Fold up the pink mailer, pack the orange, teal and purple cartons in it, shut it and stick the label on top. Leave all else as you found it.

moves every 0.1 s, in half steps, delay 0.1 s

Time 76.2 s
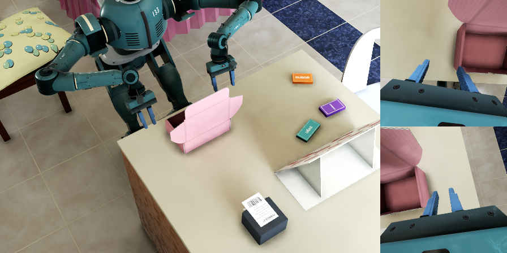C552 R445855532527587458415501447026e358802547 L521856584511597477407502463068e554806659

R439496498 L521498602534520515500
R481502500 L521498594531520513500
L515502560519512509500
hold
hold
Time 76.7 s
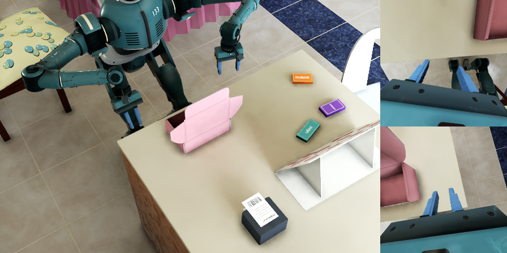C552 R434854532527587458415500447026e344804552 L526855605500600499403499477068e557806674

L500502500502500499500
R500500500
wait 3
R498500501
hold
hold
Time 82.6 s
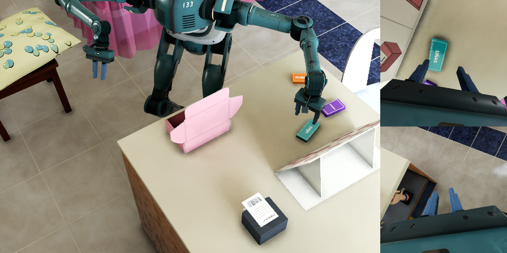C552 R388854598483587453406500534026e349804682 L603868544500600501423499564068e602813619

L498500494
L497500497
L499500498500500500500
hold
L497500499
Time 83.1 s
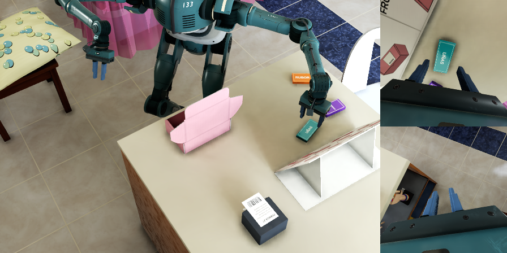C552 R388854598483587453406500534026e349804682 L606868542500600500423500564068e601813618

hold
hold
hold
L500528500
L501558497
L501570497
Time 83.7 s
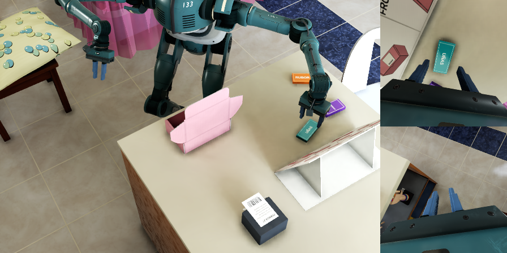C552 R388854598484587453406500534026e349804682 L605870542500600500423500564068e601813617

L501566497
L502550499
L500532500
L500516500
hold
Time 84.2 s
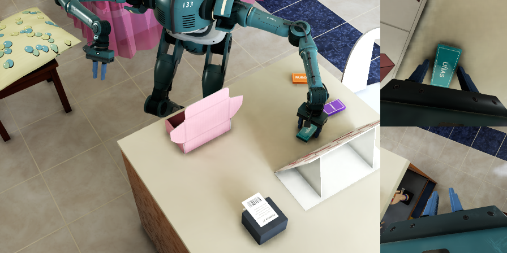C552 R388854598483587453406500534026e349804682 L605885542500600500424499564068e599816615

hold
L500500500500500500497
hold
hold
L500500500500500500497
hold
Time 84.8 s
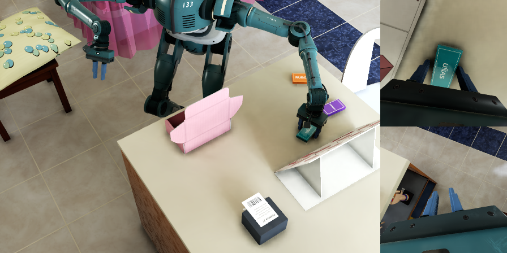C552 R388854598483587453406500534026e349804682 L605886542500600500423500564065e599816615

L500500500500500500497
hold
L500500500500500500497
hold
L500500500500500500497
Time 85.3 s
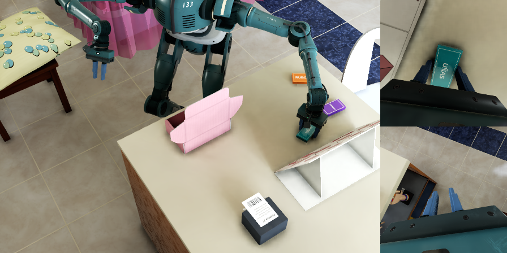C552 R388854598483587453406500534026e349804682 L605886541500600500423500564056e599816615

hold
L500500500500500500497
hold
L500500500500500500497
hold
hold
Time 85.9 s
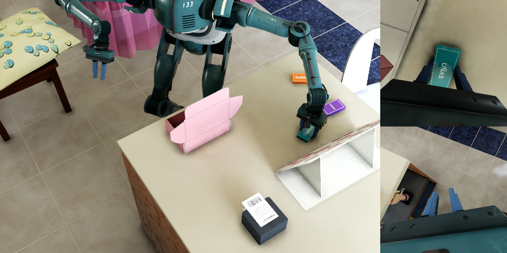C552 R388854598483587453406500534026e349804682 L605886541500600500423500564049e599816615

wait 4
L501498502
hold
hold
hold
L500454500
L495410504500498500500
L478398515500494500500
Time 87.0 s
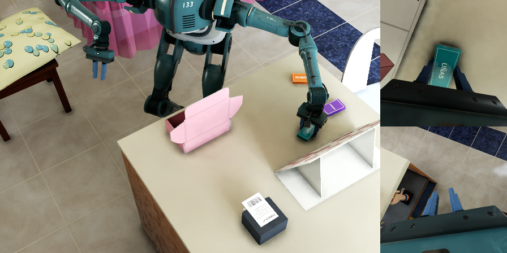C552 R388854598483587453406500534026e349804682 L606882542500600500424500564049e600815616

L458410528500488500500
L435442541500478500500
L418472553500470500500
L409490558503468501500
L404496561503468501500
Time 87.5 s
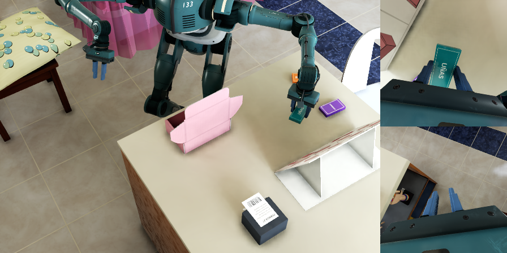C552 R388854598483587453406500534026e349804682 L593863550500600499415501552049e604812625

L404500561501468502500
L405500559501468502500e508502519
L405500559501468502500e505504509
L403500559501468502500e500502500
L402500562503468501500e500500492
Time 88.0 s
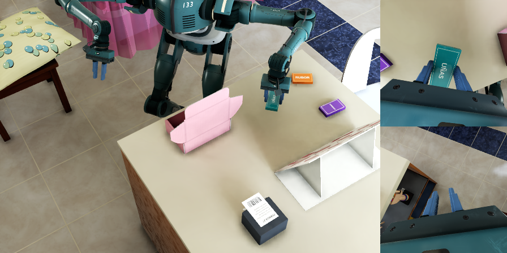C552 R388854598483587453406500534026e349804682 L568862567500600499403501525049e606812632

L403502559503468501500e493502479
L399500552501466502500
L397500538501468502500
L394500510501468502500
L397500478503468501500
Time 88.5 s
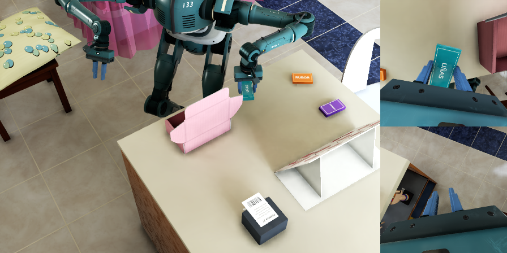C552 R388854598483587453406500534026e349804682 L539862582500600499400500492049e601813619

L404500448503466501500e435500392
L412500433500466500500e428496403
L414500426498468501500e425498412
L416500424498468501500e419502420
L418500425501468502500e418500431
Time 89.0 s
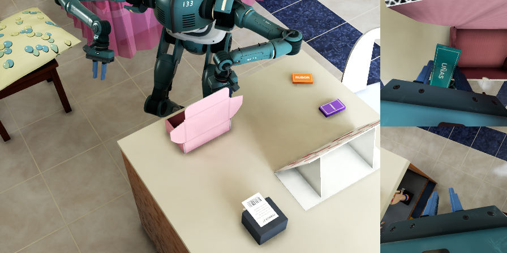C552 R388854598483587453406500534026e349803682 L516862569501600500406501465049e586813598

L424498431501470502500e420498443
L450500455498482501500e450498467
L485500484498494501500
hold
hold
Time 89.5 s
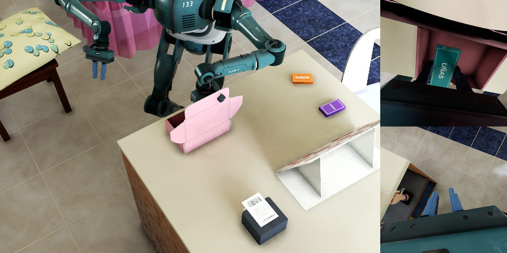C552 R388854598483587453406500534026e349803682 L501862555500600501415501447049e570813586

L499500498498500501500
hold
hold
hold
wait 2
L506526500
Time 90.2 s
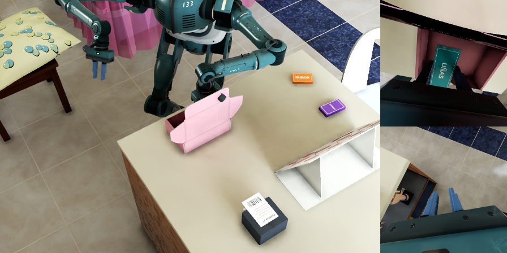C552 R388854598483587453406500534026e349803682 L501862555500600500415500447049e570813586

L510552499500502500500
L508566500
L504564499500502500500
L502564499
L500560500500502500500
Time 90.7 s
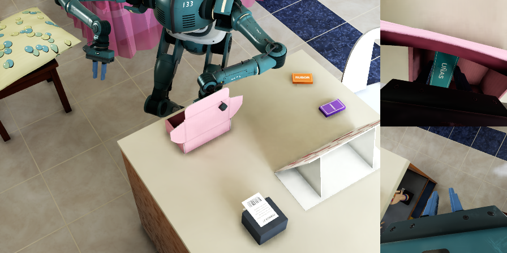C552 R388854598483587453406500534026e349803682 L503878555500600500415500448049e571819587

L500546500
L500528500
L500514500
L500508500500500500511
L500504500
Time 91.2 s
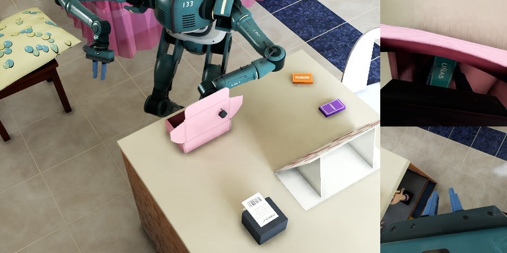C552 R388854598483587453406500534026e349803682 L503885555500600500414500449049e571822587

hold
hold
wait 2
L498456501e501476497
L499410503500500500513
L502392508500502500500
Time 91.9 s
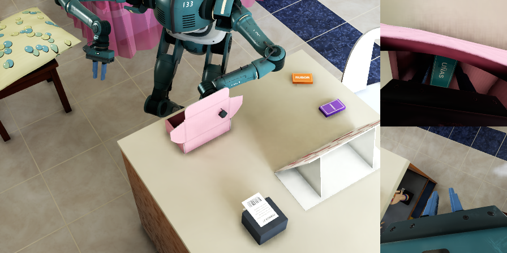C552 R388855598483587453406500534026e349804682 L503882555500600500414500449060e571820587

L512398517500506500500
L530426543500518500500
L549458562500530500500
L571482562500536500500
L590498547502536499500
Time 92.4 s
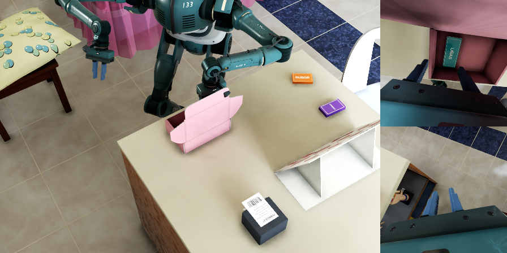C552 R388854598484587453406500534026e349804682 L511859565500600499407499463073e583813595

L603508529502538499500
L607510515502538499500
L607508507501536497500
L606508503499536498500
L607508502500536500500
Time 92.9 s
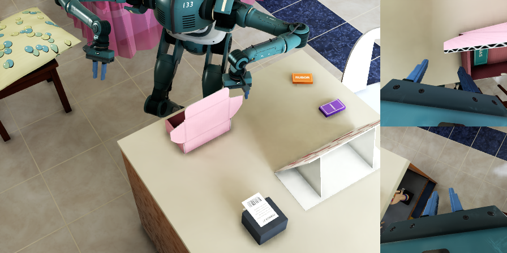C552 R388854598484587453406500534026e349804682 L535861570500600500400500493073e598813612

L608508504500536500500
L606508503499536498500
L607508502499538498500
Re500498500 L607508502502538499500e516502560
L606508505500538500500e512504553
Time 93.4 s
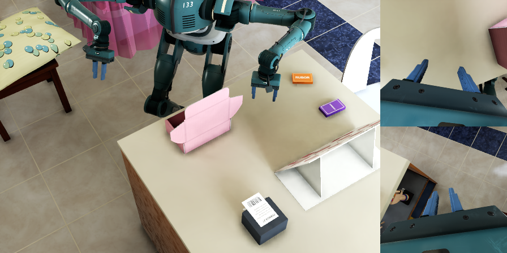C552 R388854598484587453406500534026e349804682 L564863570500600499404500526073e607812633

L606508503499536498500e510504547
L608506504499536498500
L607506502500538500500
L604508503500538500500
L606508503499538498500
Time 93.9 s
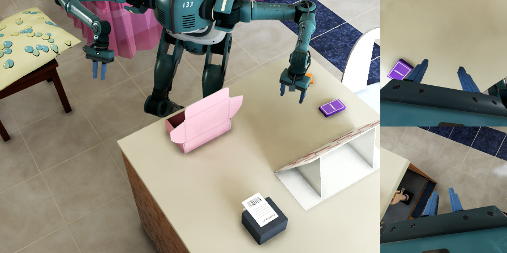C552 R388854598484587453406500534026e349803682 L593865571499600500418500557073e609812645

L606508503499538498500
L606508503499536498500
L606508503499536498500e500506494
L604506503499536498500
L597506503499534498500
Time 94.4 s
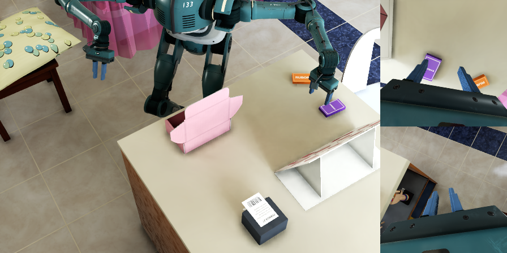C552 R388854598484587453406500534026e349803682 L622867571500600500442500581073e609812646

L561504500499522498500
hold
hold
L497500499
L500500500500500500500
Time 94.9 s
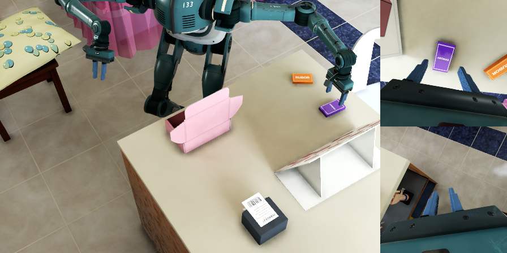C552 R388854598483587453406500534026e349803682 L635868572500600500456500590073e609812643

hold
hold
hold
L501530497
L503558497
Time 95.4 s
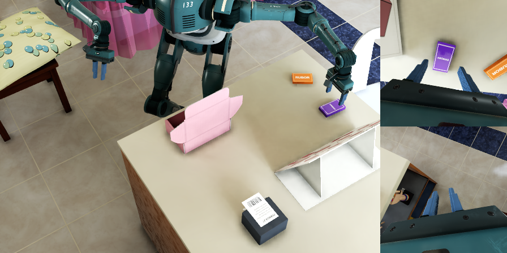C552 R388854598483587453406500534026e349803682 L635868572500600499456501590073e609812643

L504572499
L504566499
L502550499
L502534499
L500516500
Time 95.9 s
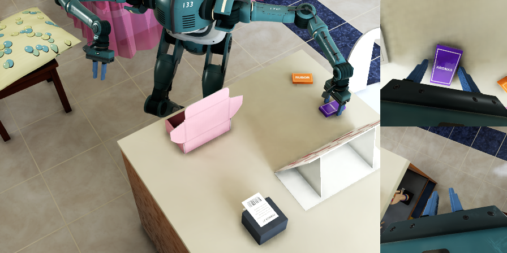C552 R388854598483587453406500534026e349803682 L636885571500600500456500590073e608813640

hold
hold
L501500502500500500497
hold
L500500500500500500497
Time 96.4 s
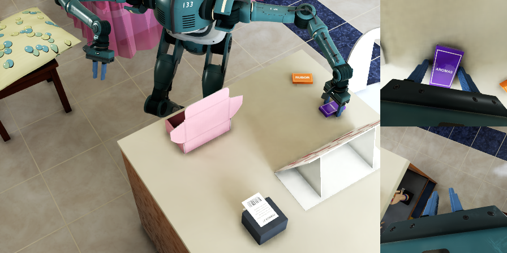C552 R388854598483587453406500534026e349803682 L636886571500600500456500590070e608813640

hold
L500500500500500500497
hold
L500500500500500500497
hold
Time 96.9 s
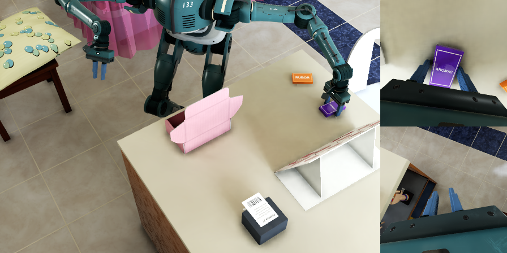C552 R388854598483587453406500534026e349803682 L636886571500600500456500590062e608813640

L502500499500500500497
hold
L500500500500500500497
hold
L500500500500500500497
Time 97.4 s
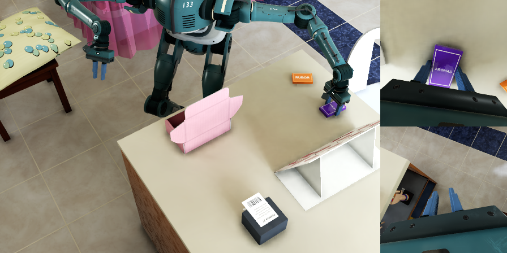C552 R388854598483587453406500534026e349803682 L636886571500600500456500590055e608813639

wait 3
L498454501
L494410500
L475396501500498500500e505498522
L454410500500494500500e503502518
L426436498500488500500
